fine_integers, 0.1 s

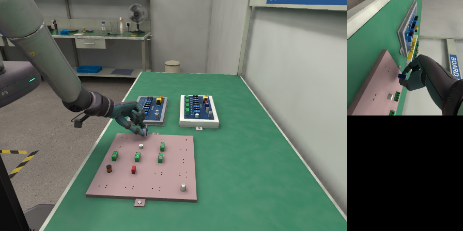R 512 75 28, 75 -15 -65, 20 98 1, 4, tips 16 32 125, 16 59 126, 7 44 67, -10 41 59, -21 40 54. Base. Camera 646 -589 422, -4 89 -45, 100 6 2
51169,7484,2825,2379,22635,-963,412,1647,3200,12463,1609,5863,12550,681,4361,6710,-1016,4091,5905,-2135,4045,5359,0,0,0

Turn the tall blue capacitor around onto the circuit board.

51053,7230,2562,2381,22637,-961,0,1627,3872,12240,1705,5200,12358,670,4355,6651,-1043,4128,5892,-2082,4037,5348,0,-8,0
